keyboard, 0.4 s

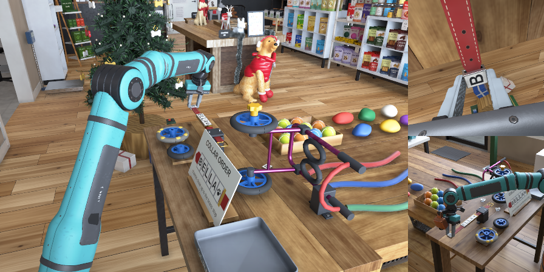R -58 507 1381, -22 95 21, -93 -14 -33, 32. Camera 598, -1 44 90, 100 1 0

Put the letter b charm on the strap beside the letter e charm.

> d13 s42 x31
